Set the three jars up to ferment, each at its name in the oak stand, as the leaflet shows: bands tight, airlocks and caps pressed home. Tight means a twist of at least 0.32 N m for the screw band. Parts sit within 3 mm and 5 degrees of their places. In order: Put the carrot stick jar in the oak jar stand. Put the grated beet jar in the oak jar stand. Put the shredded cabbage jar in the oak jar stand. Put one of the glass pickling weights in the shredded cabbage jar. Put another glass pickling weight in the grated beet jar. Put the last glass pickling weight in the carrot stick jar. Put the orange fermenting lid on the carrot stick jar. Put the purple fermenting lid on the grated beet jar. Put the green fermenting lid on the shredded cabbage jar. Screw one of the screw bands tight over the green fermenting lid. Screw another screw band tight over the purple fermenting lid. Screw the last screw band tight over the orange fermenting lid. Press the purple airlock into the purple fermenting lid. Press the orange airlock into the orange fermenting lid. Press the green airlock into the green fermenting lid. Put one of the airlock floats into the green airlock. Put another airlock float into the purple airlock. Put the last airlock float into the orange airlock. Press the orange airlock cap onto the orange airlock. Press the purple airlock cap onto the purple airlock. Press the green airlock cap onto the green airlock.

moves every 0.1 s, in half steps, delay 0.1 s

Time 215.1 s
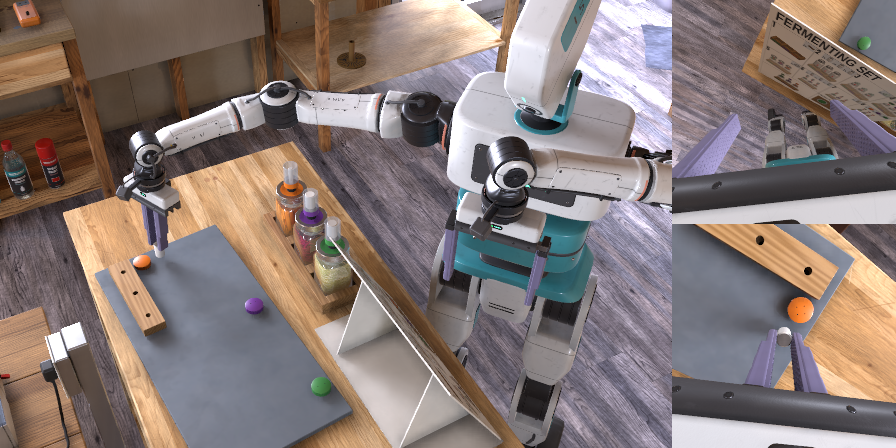C544 R393826583494600493421500561021e467751614 L560750479500600500409500542128e633700486

hold
hold
hold
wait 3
R502502498
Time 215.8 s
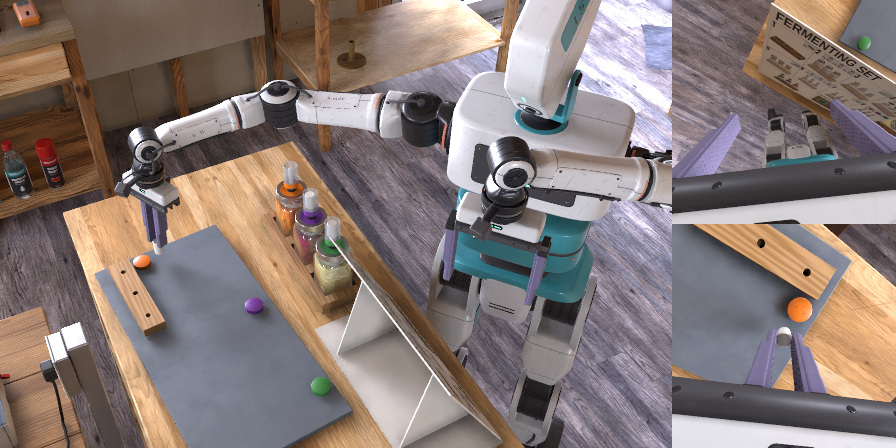C544 R393824583495600493421500561021e467751614 L560750479500600500409500542128e633700486

hold
R500500500
hold
R502498500
R516488505500498500500
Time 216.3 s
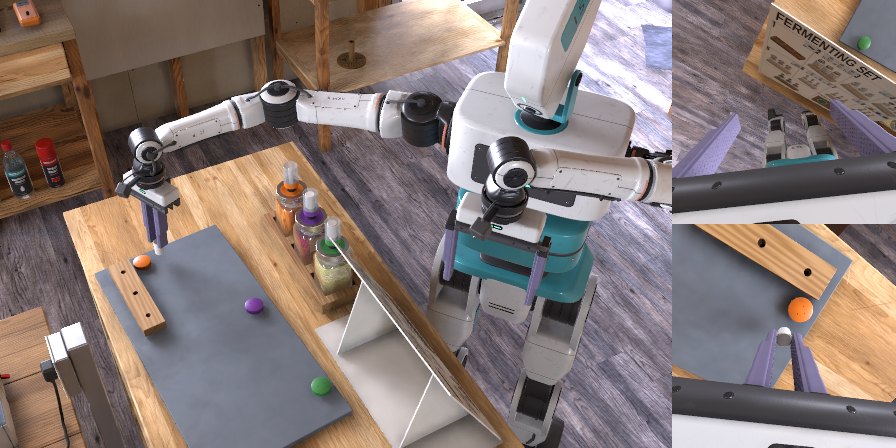C544 R394825583495600493421500561021e467751615 L560750479500600500409500542128e633700486

R535474512500496500500
R561456520500492500500
R579444525500488498500e541480593
R589438527498488498500
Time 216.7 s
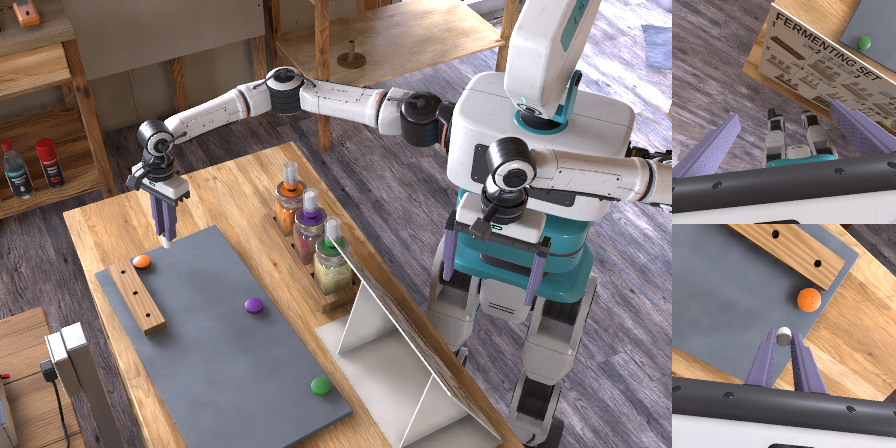C544 R401819586494600493419499558021e471747626 L560750479500600500409500542128e633700486

R590438529498488496500
R590438529500488496500
R589438527500488496500
R589436527500488498500
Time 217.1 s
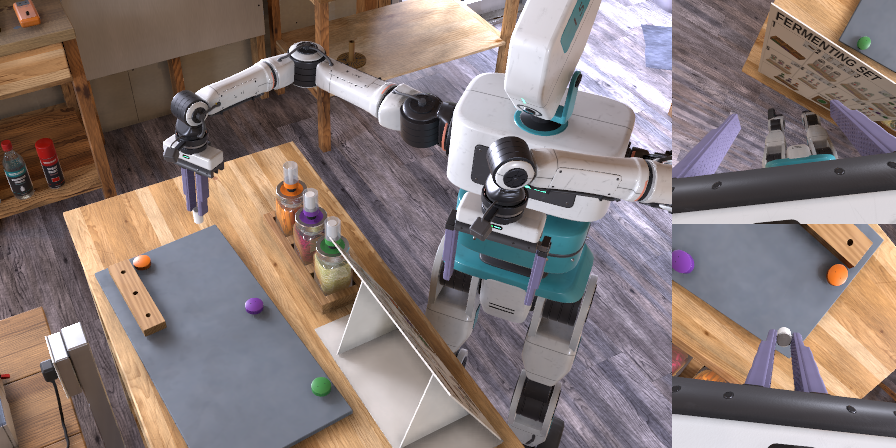C544 R420806592494600492414499550021e483743644 L560750479500600500409500542128e633701486

R589436527500488498500e551496549
R589438527500488496500e546504541
R589438527500490496500e552488539
R588438529500490496500e562458538
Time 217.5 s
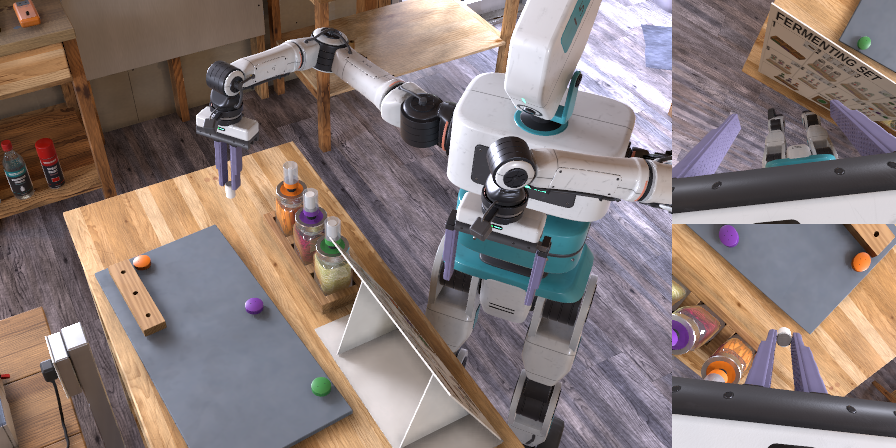C544 R440792598495600492409499542021e494742655 L560750479500600500409500542128e633701486

R590440529500488496500e566454534
R591450527500488498500e566474532
R589466525500488498500e562498530
R573486522500490498500
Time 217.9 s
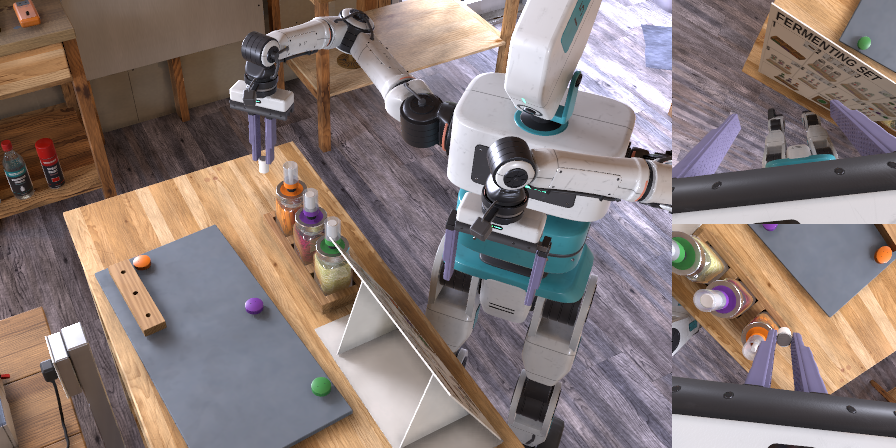C544 R459779604496600492406499535021e509735664 L560750479500600500409500542128e633701486

R553498517500494496500
R528502508498496496500
hold
R502500500
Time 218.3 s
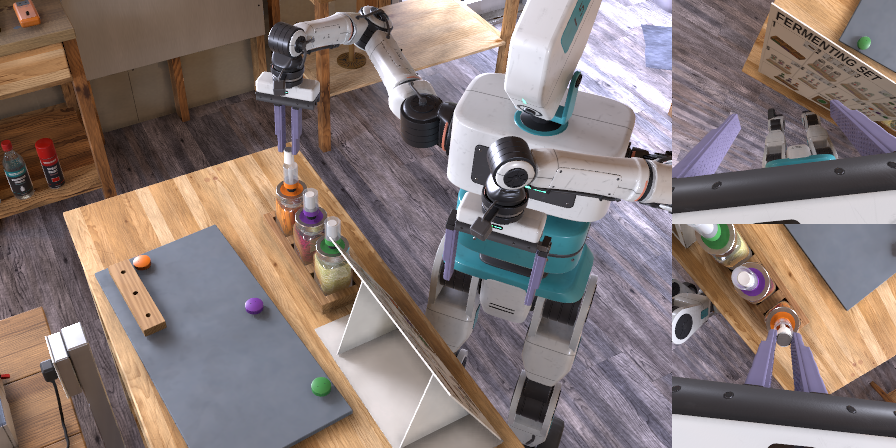C544 R471778608497600492405500530021e518737668 L560750479500600500409500542128e633701486

R500500500
hold
R498504502
R498510502
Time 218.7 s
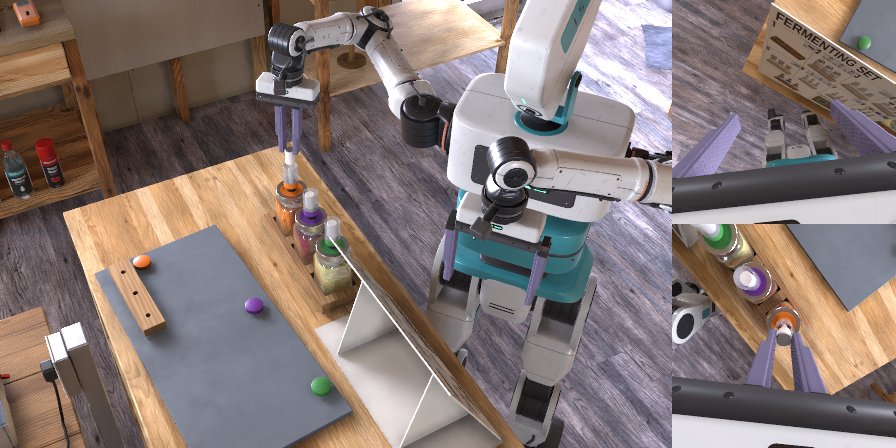C544 R471778608498600491404500530021e518737668 L560750479500600500409500542128e633701486

R498518502
R500524500
R500532500
R500534500
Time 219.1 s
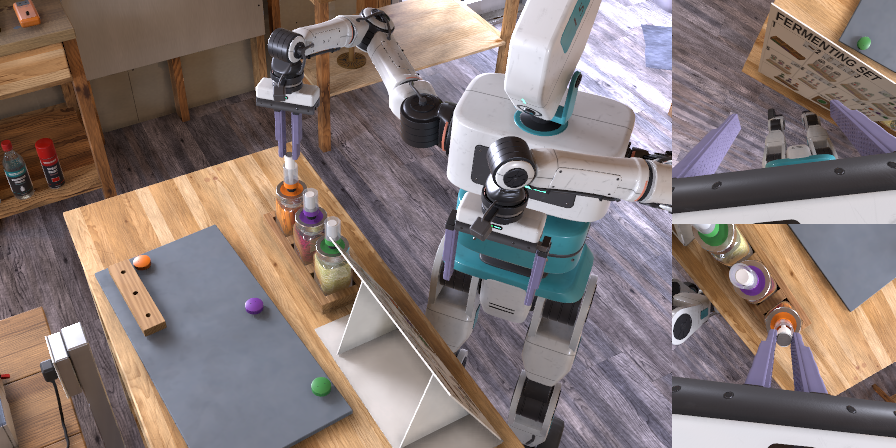C544 R471782608498600491405500530021e519738668 L560750479500600500409500542128e633701486

R500528500
R500518500
R500508500
hold
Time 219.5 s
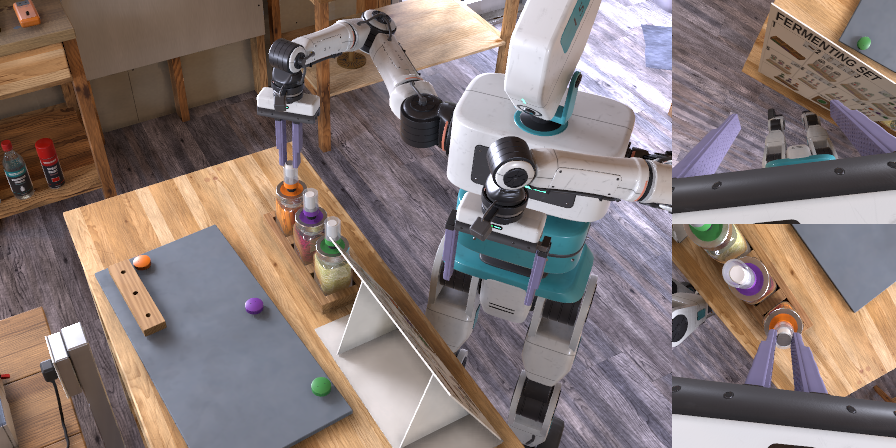C544 R471788608498600491405500530021e520739669 L560750479500600500409500542128e633701486

hold
R500500500502500500514
R500500500502500500509
R500500500500500500500
hold
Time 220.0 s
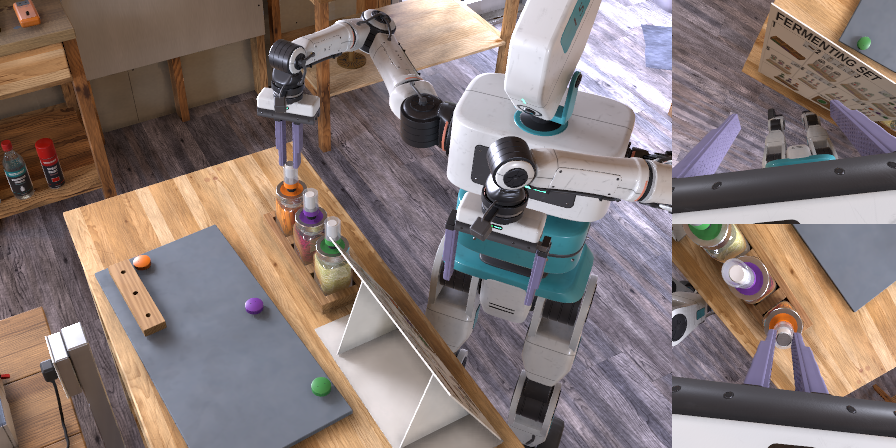C544 R471788608498600492405500530033e520739669 L560750479500600500409500542128e633701486

hold
hold
R500498500
R500486500
R498472500
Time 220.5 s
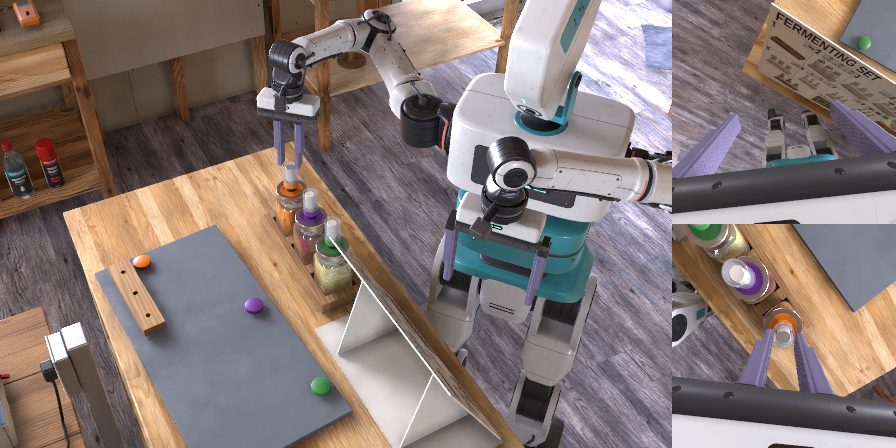C544 R471788608497600492405500530030e520739669 L560750479500600500409500542128e633701486

R488466495498506500500
R473468488498512502500
R451486483498514502500e461494486
R433508476496514502532
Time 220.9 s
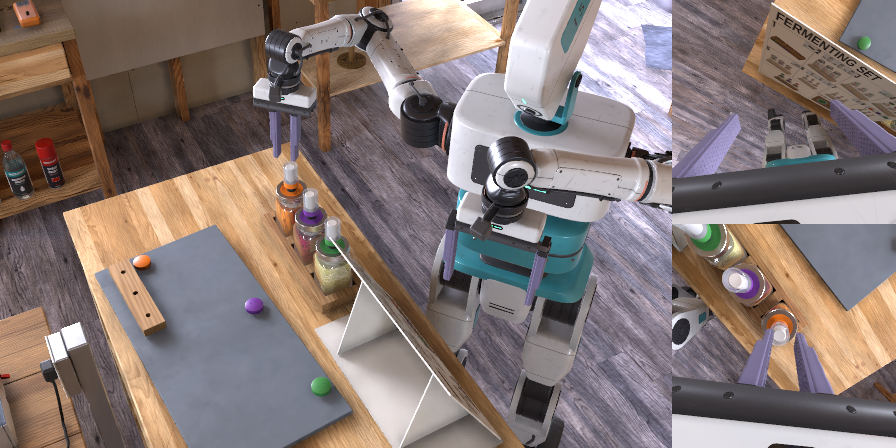C544 R468781607496600491406500534030e517736667 L560750479500600500409500542128e633701486

R419526473496516502500
R414538471496518502500
R414546471496518504500
R415552473496518504500
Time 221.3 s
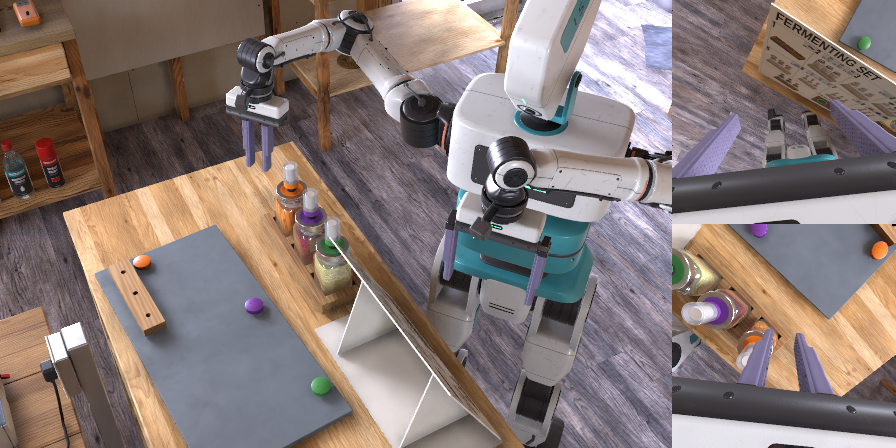C544 R451785601495599489411501545030e505736662 L560750479500600500409500542128e633701486

R417554473496520506500
R417556473496520506500
R417556473496518506500e450520463
R415554473496518506500
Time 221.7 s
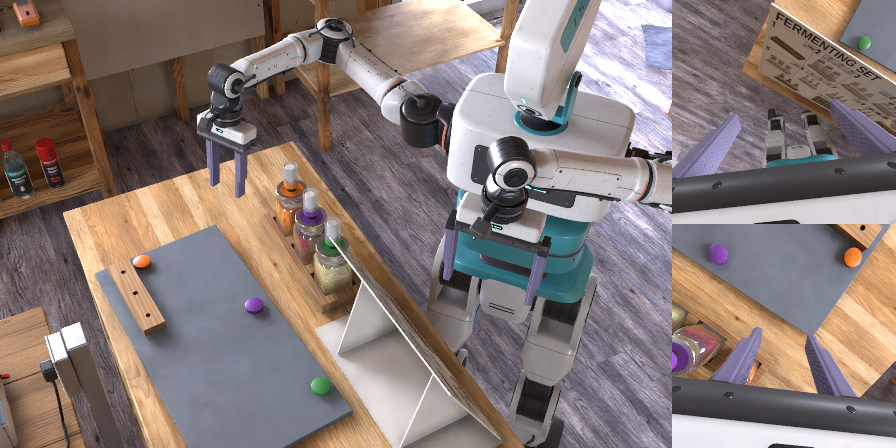C544 R433797595492599487418501557062e494737655 L560750479500600500409500542128e633701486

R416554471496518506500
R417556473498518506500
R415556473498518506500
R415554473496520506500
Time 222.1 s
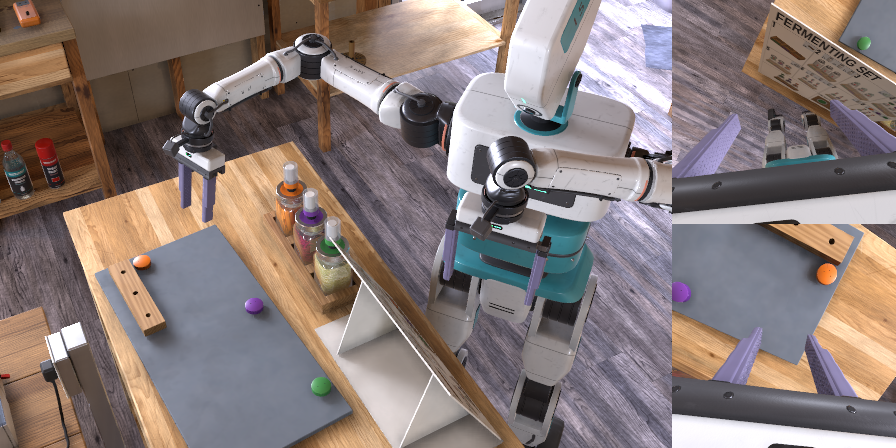C544 R415809589488598485427501568062e483741645 L560750479500600500409500542128e633701486

R415554473498520506500
R415554473498518506500
R417554473498518506500
R421552475498518506500
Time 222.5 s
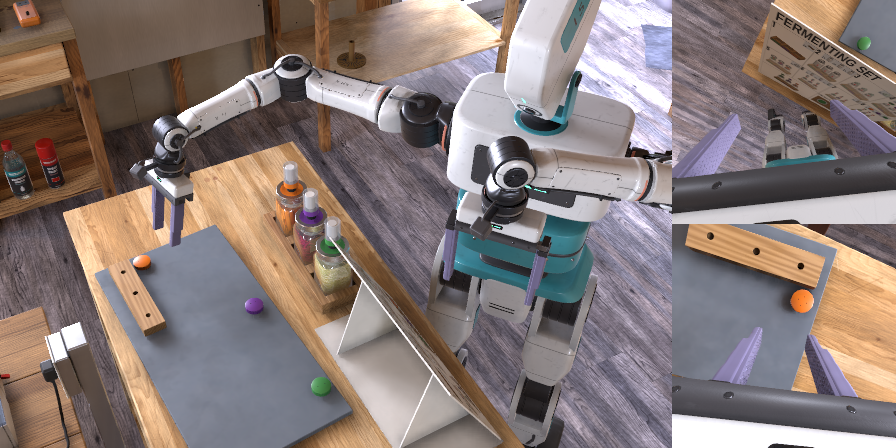C544 R397821583483598485437501578062e473747630 L560750479500600500409500542128e633701486

R437540482498514506500
R457526487500510506500
R478512495
hold
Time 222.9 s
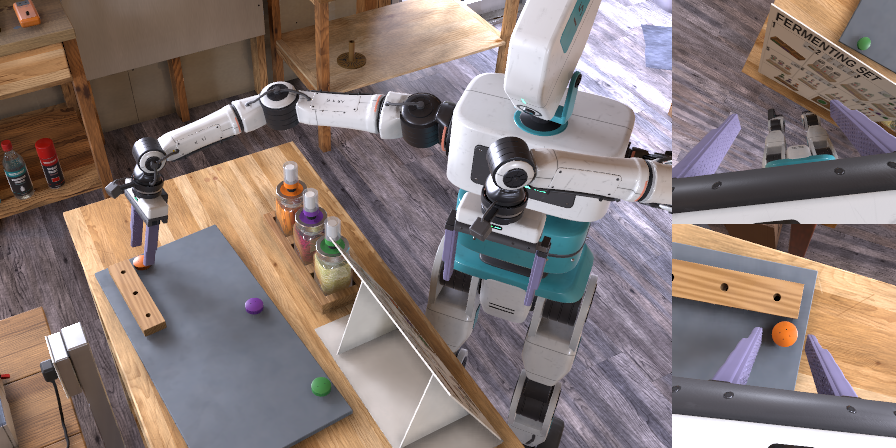C544 R384830579479597486446501584062e467753614 L560750479500600500409500542128e633701486

hold
R498500502
R498500500
hold
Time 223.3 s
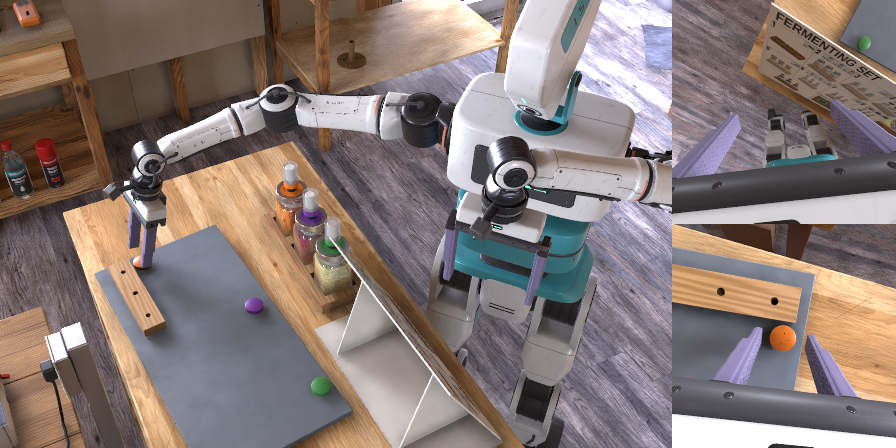C544 R383831579478597486446500584062e467753613 L560750479500600500409500542128e633701486

hold
hold
R500512500498500500492
R502522500
R502526500500500500500
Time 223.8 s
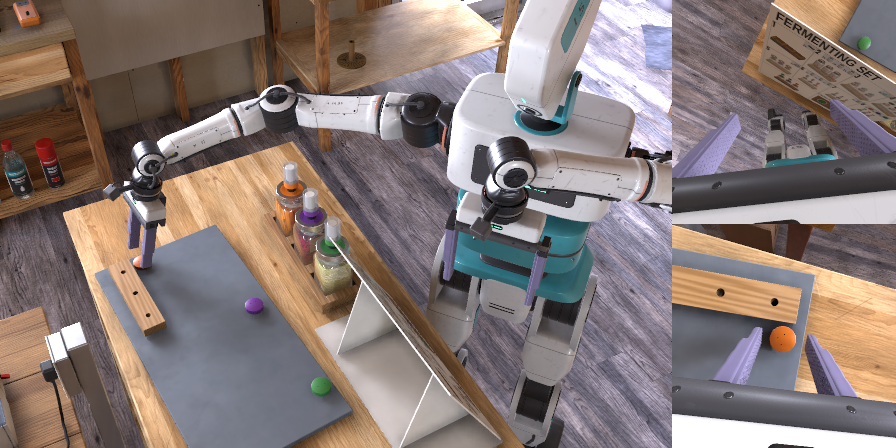C544 R383832579478597486446500584062e467753613 L560750479500600500409500542128e633701486

R500522500
R500512500
hold
hold
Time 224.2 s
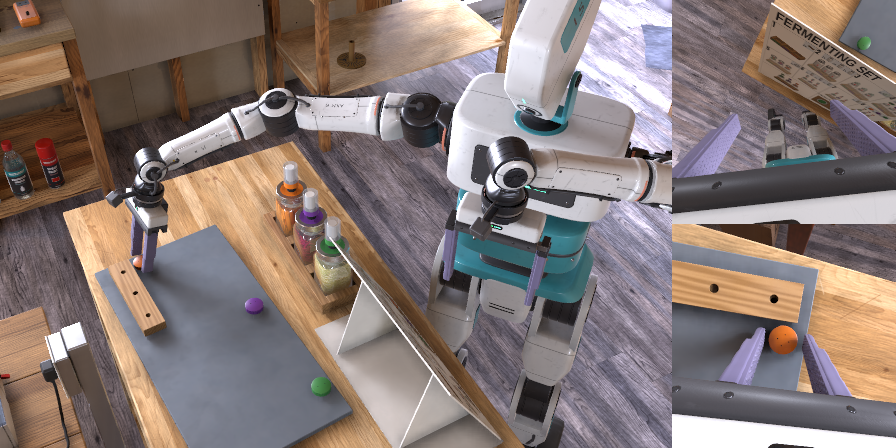C544 R383836579478597486446500584054e467755612 L560750479500600500409500542128e633701486

R500500500500500500460
R500500500500500500460
R500500500500500500461
hold
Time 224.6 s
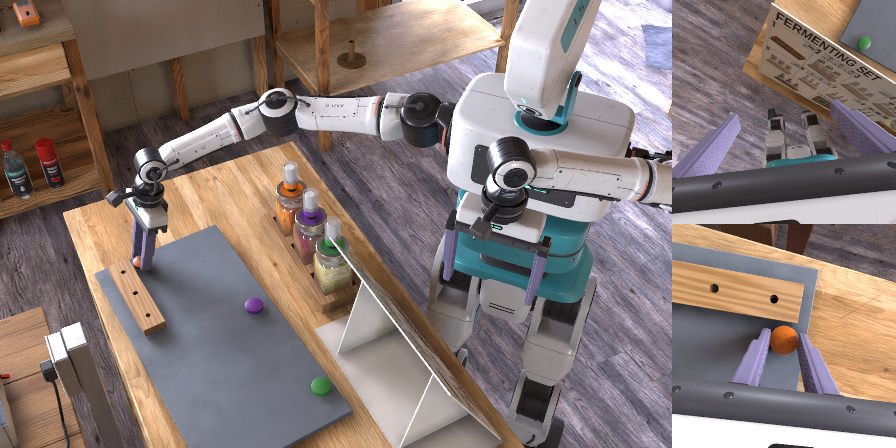C544 R383836579478597486446500584039e467755612 L560750479500600500409500542128e633701486

R500494500
R500484500
R500478500
R502476500
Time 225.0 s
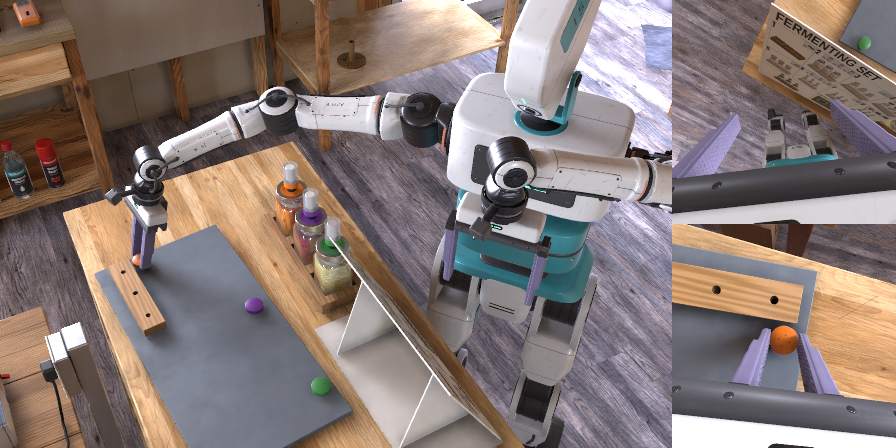C544 R383834578478596486446500584039e467754613 L560750479500600500409500542128e633701486

R500480500
hold
hold
hold
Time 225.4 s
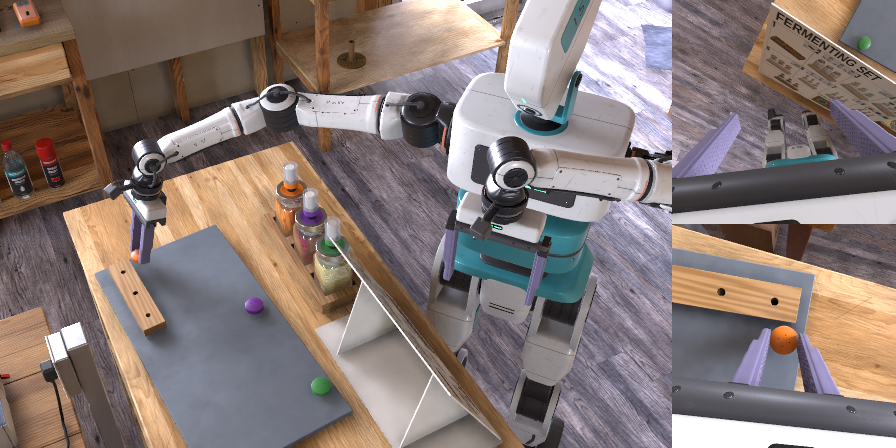C544 R383831579478597486446500584039e467753614 L560750479500600500409500542128e633701486

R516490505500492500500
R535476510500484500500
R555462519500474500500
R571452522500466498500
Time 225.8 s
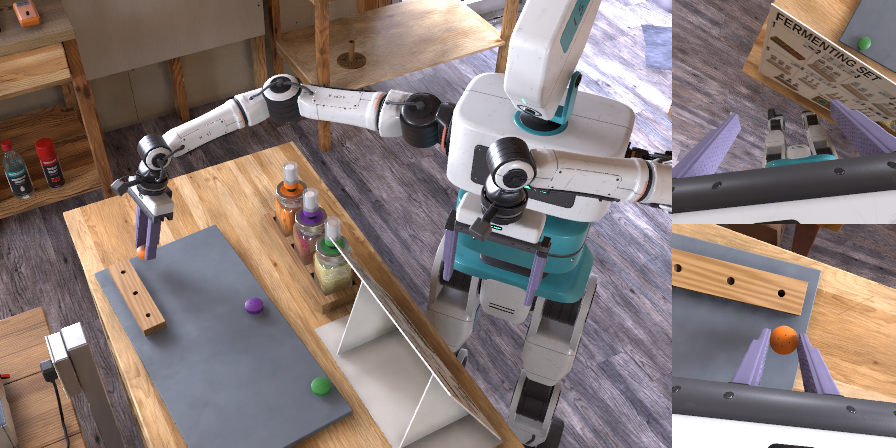C544 R388827580479596484439499579039e469751620 L560750479500600500409500542128e633701486

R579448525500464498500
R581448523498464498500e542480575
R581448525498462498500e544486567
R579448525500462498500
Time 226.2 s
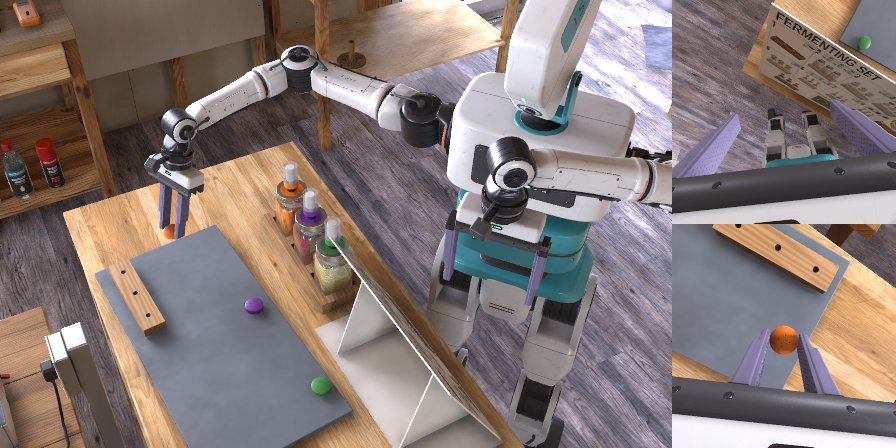C544 R405816585483596479420499560039e478744638 L560750479500600500409500542128e633701486

R579448525500462496500
R579446523500462496500
R579446525500462498500
R581448525500464498500
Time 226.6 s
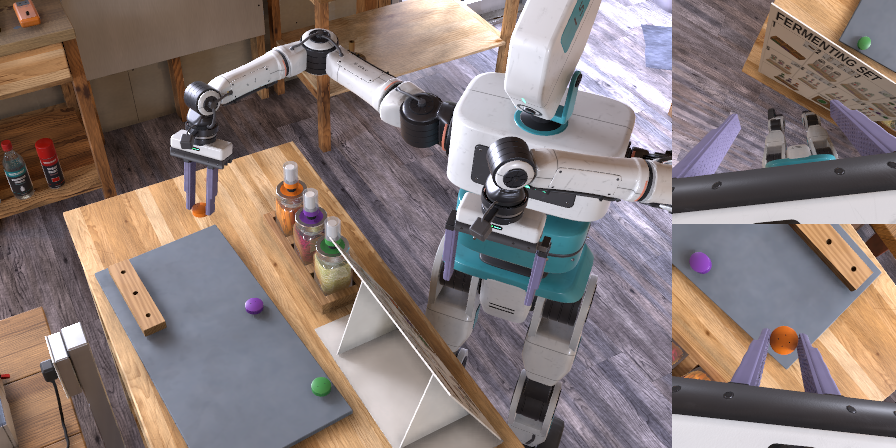C544 R422804591490597476407499536039e488740650 L560750479500600500409500542128e633701486

R581448525500464498500
R579446525500462498500
R579446527498462498500e542502529
R579448527498462496500e540508526
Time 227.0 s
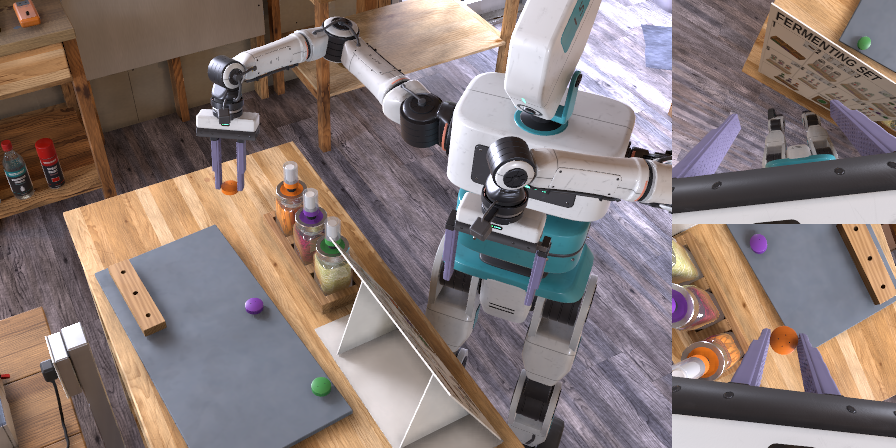C544 R439793597496597475400498509039e499738659 L560750479500600500409500542128e633701486

R581450527500462496500
R583456527500462498500
R587474527500462498500
R586490529500464498500
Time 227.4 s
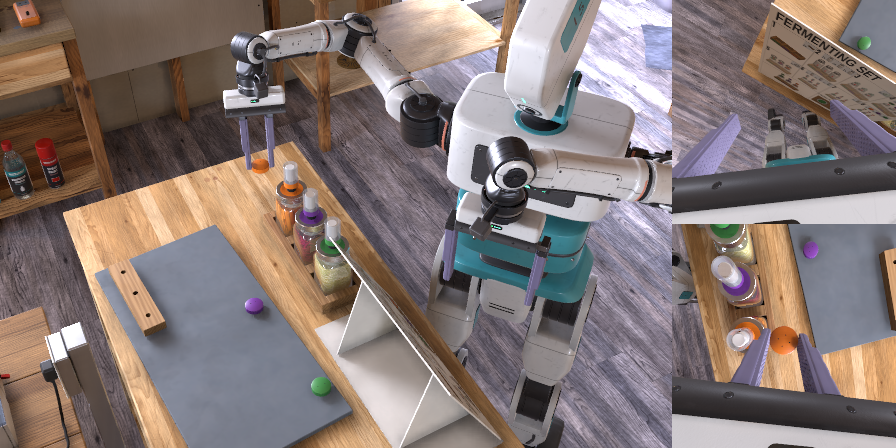C544 R457783603504597475402499481039e509739665 L560750479500600500409500542128e633701486

R571500524500470498500
R551502517500478498500
R526502508
R508500502500496498500
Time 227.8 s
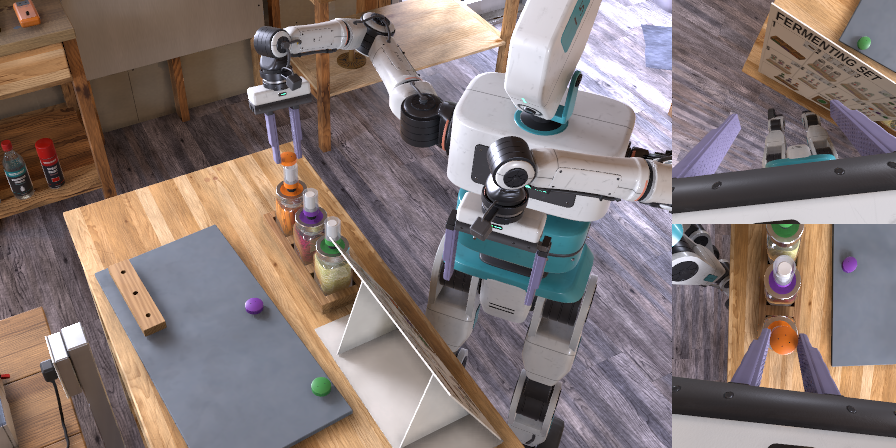C544 R471783607509597476407499462039e519741669 L560750479500600500409500542128e633701486

hold
hold
R500506500
R500514502
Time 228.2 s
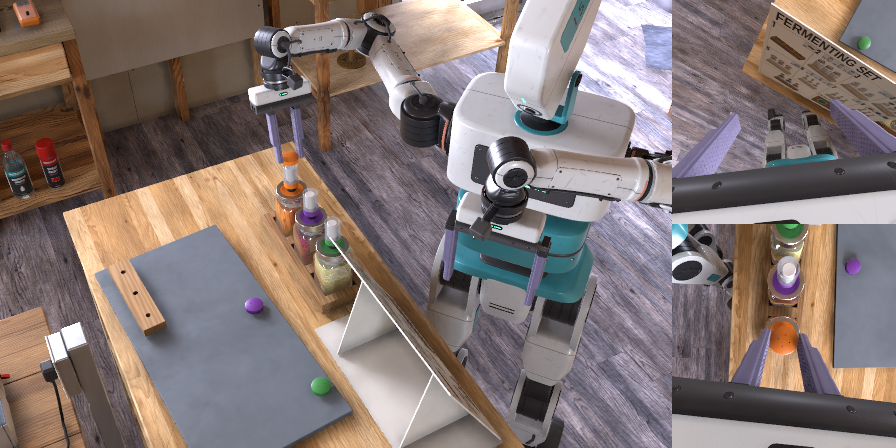C544 R471783607510597476408500461039e520741669 L560750479500600500409500542128e633701486

R500524502
R500530500
R498532500e504516502
R500530500
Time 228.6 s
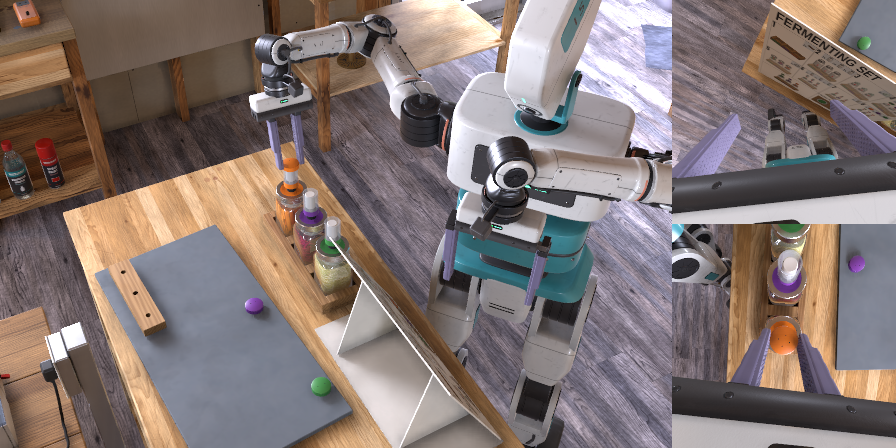C544 R471789608510597476408500461039e521743669 L560750479500600500409500542128e633701486

R500522500
hold
hold
hold
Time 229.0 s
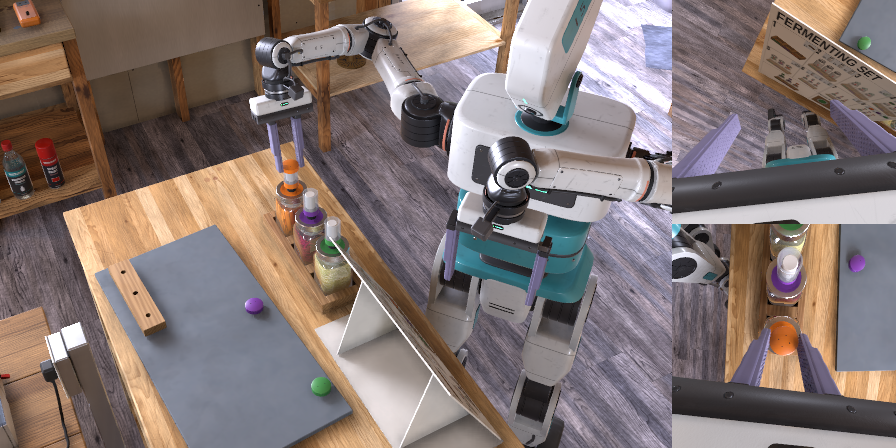C544 R471790607509597476408499461039e521744669 L560750479500600500409500542128e633701486

hold
R500508502
R500500500
R500498500
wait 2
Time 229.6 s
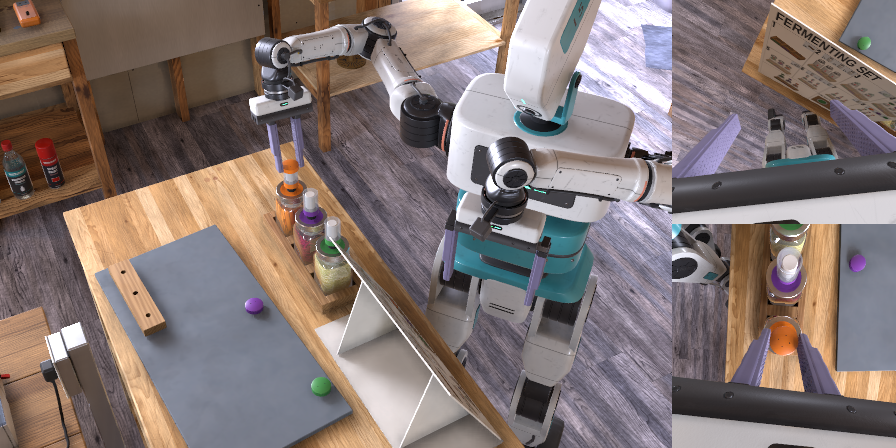C544 R471790607510597476408500461038e521744669 L560750479500600500409500542128e633701486

hold
R500498502500500500515
R500498500500500500514
hold
hold
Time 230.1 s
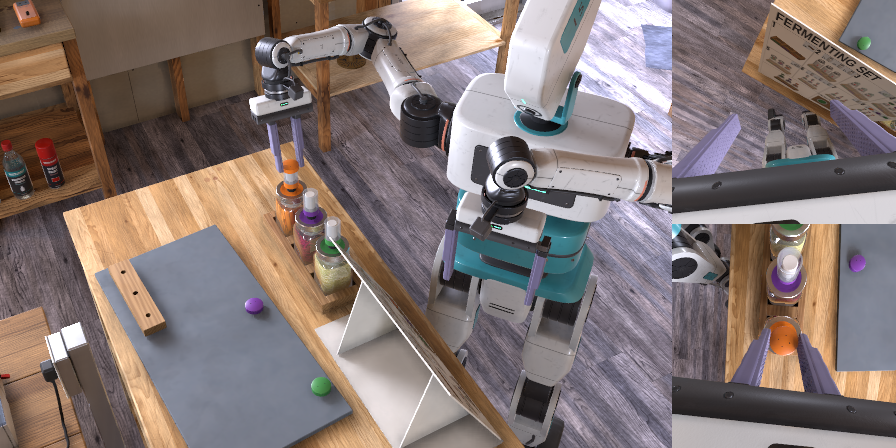C544 R471790607510597476408499461044e521744669 L560750479500600500409500542128e633701486

hold
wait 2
R500494502
R500486502
R500474500
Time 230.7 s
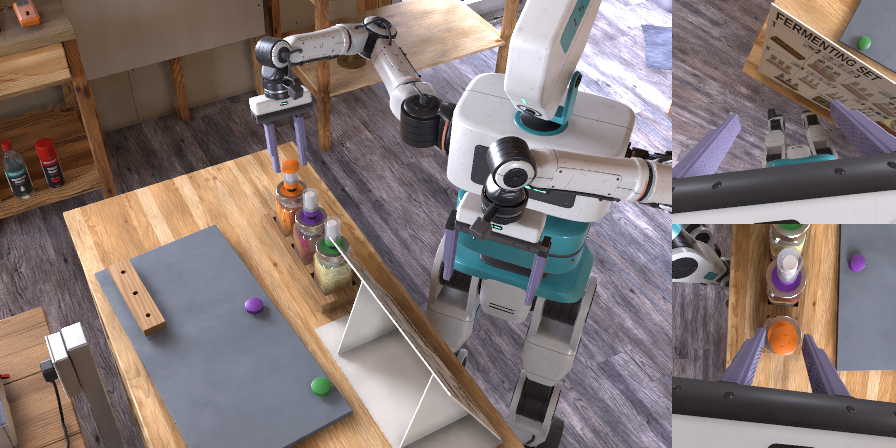C544 R471789608510597476408499461052e521744669 L560750479500600500409500542128e633701486

R500464496
R495462488502502500500
R488468473504504500500
R477486453506504502500
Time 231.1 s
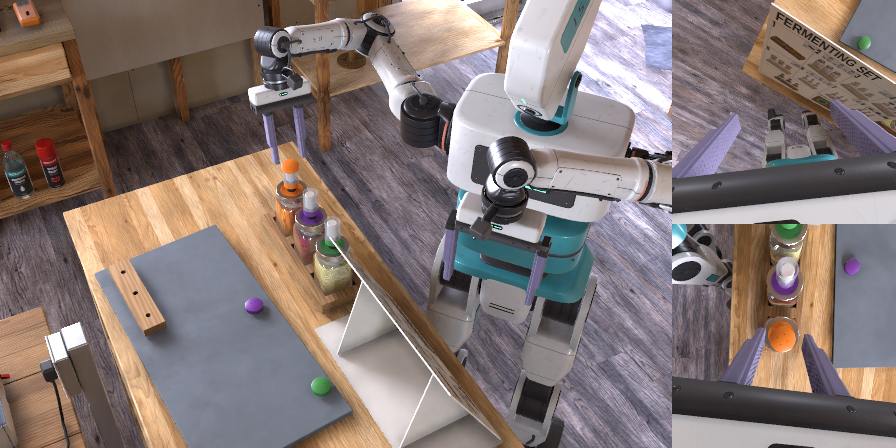C544 R471782606509597476408500462052e519741668 L560750479500600500409500542128e633701486

R468508434508504502509e432488470
R466534424508506502500
R467552422508506502500
R470566424508506504500
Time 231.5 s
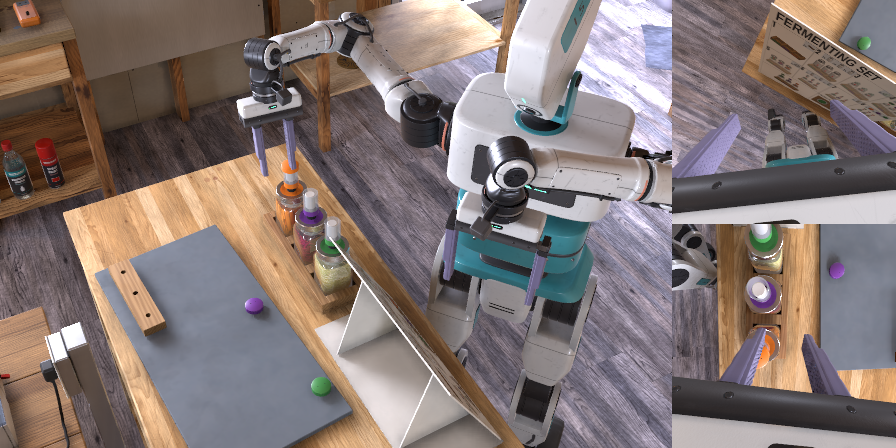C544 R465783593507598482406500465060e505737662 L560750479500600500409500542128e633701486

R474572426506506504500
R476574430506506504500
R476574430506506504500
R478574429508506504500
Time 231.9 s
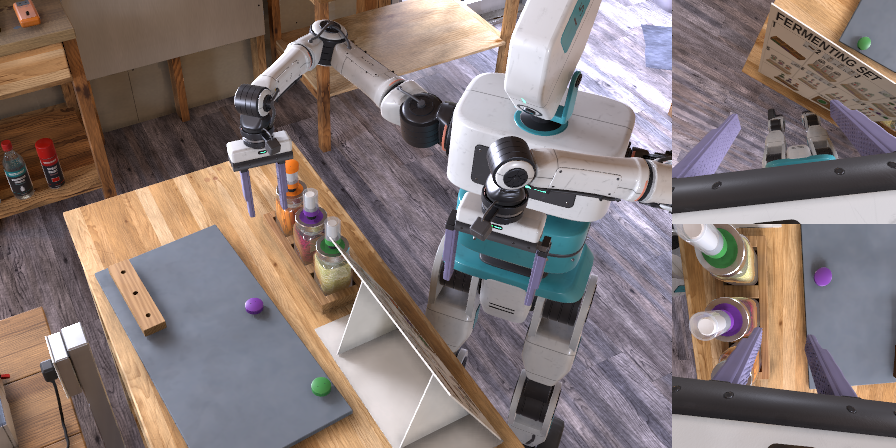C544 R459798577505599488405501469061e491737652 L560750479500600500409500542128e633701486

R478574429508506504500
R480574429508506504500
R482572429506506504500
R482572429506506504500
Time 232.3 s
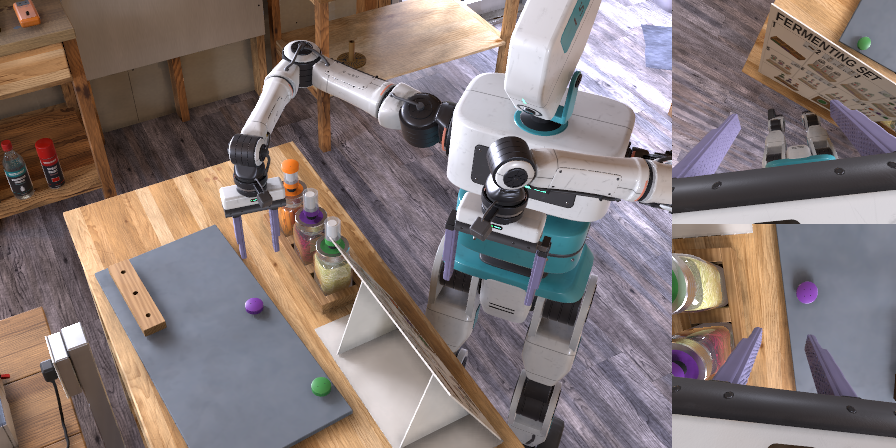C544 R454815561502600494403501474061e477742636 L560750479500600500409500542128e633701486

R484570431508504502500
R489556445506504502500
R492536463
R495516484500502502500
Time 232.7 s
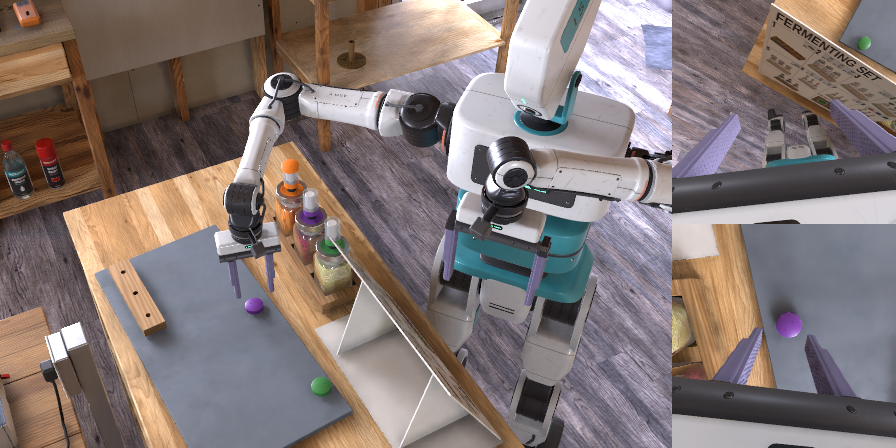C544 R451829547501600500403501477061e469751619 L560750479500600500409500542128e633701486

R498506496
R498502500500500502500
R500500500
hold
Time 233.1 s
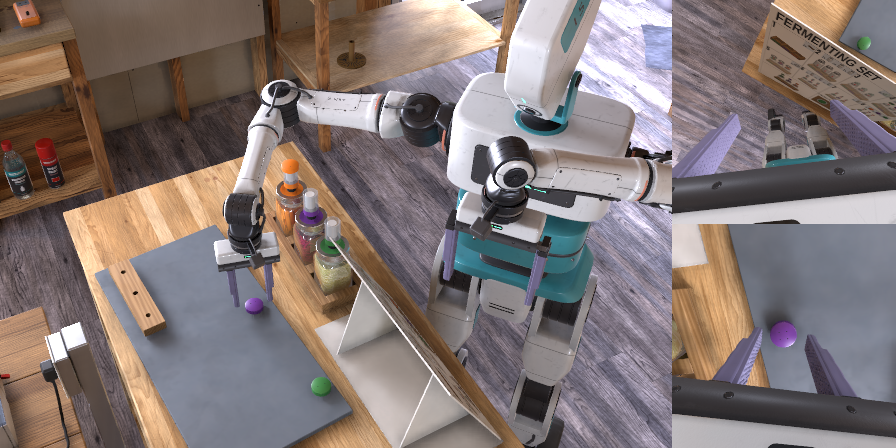C544 R451832545500600500402500478061e468752617 L560750479500600500409500542128e633701486

hold
hold
R500512500500500500493
R500522500
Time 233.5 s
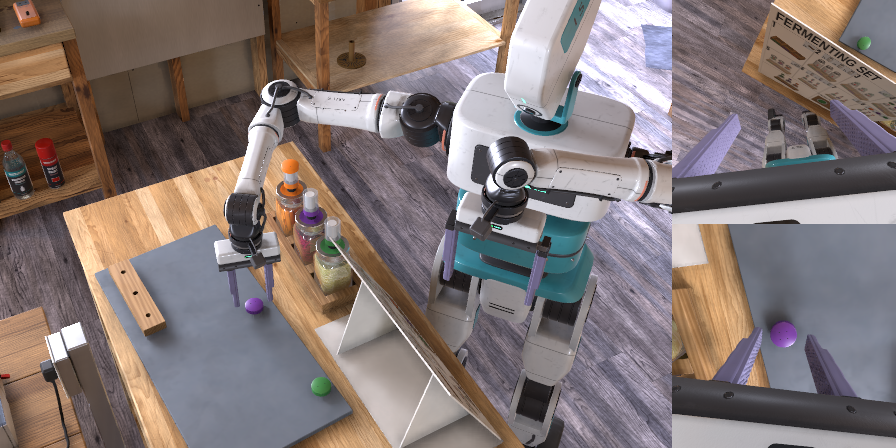C544 R451832545500600500402500478061e468752617 L560750479500600500409500542128e633701486

R500526500
R500522498
hold
R500504500
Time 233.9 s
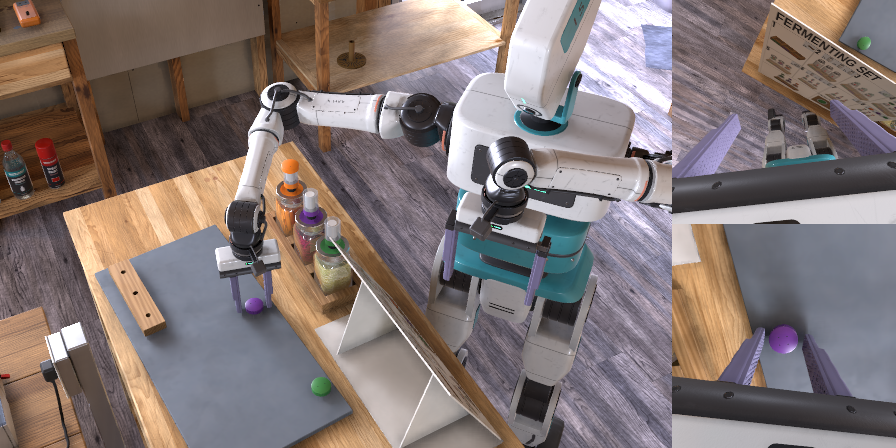C544 R451837545500600500402500478054e468753616 L560750479500600500409500542128e633701486

R500500500
R500500500500500500460
R500500500500500500460
R500500500500500500460
R500500500500500500460
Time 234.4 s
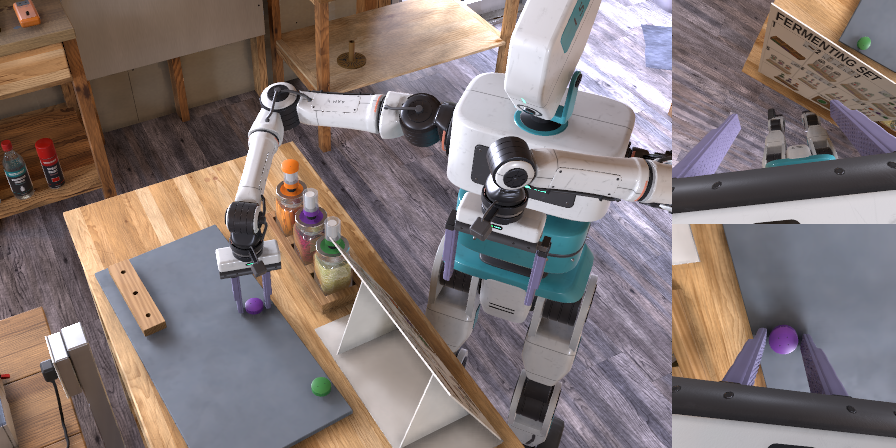C544 R451837545500600500402500478040e468754616 L560750479500600500409500542128e633701486

R500500500500500500490
R500500500500500500490
R500494500500500500490
R500484500
R500476500
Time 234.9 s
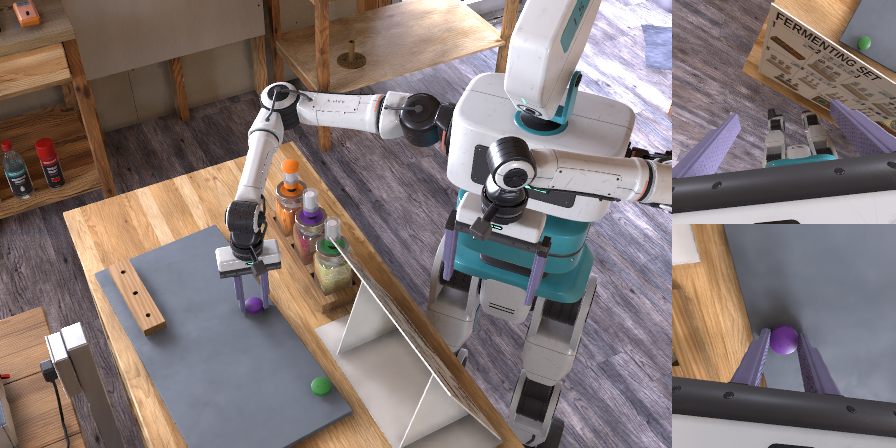C544 R451836545500600500402500478039e468753616 L560750479500600500409500542128e633701486

R500474500
R500480500
hold
hold
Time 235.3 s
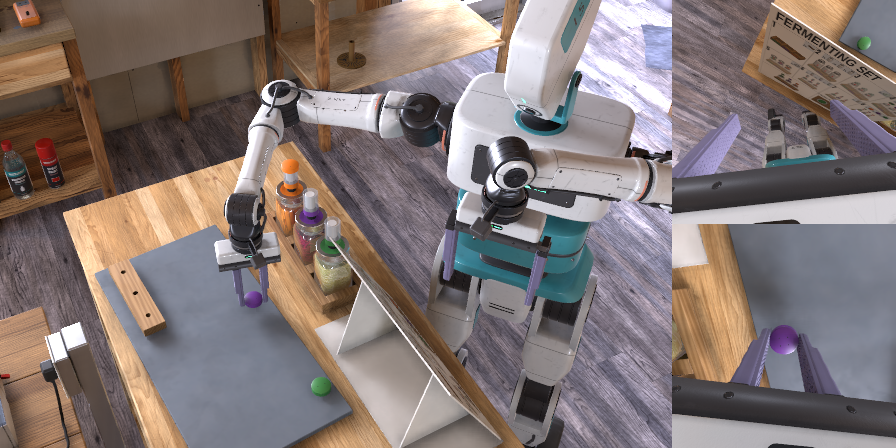C544 R451832545500600500402500478039e468752617 L560750479500600500409500542128e633701486

hold
R508486508
R515466519
R526442532
